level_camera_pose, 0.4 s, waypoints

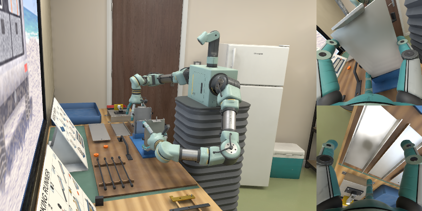R -131 509 1792, 0 100 0, -95 0 -32, 142, tips 0 -85 145, 73 42 145, -73 43 145. L -14 486 1359, -29 1 96, 96 1 29, 134, tips 0 76 149, 64 -41 146, -62 -39 146. Base. Camera 611, 1 23 97, 100 -4 0
R467627698500600500405500468142t500500500i500500500m500500500 L496622590471501596596501529134t500500500i500500500m500500500 B500500500

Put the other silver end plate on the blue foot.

L497622590471501596596500529142t500512496i513493495m489493496
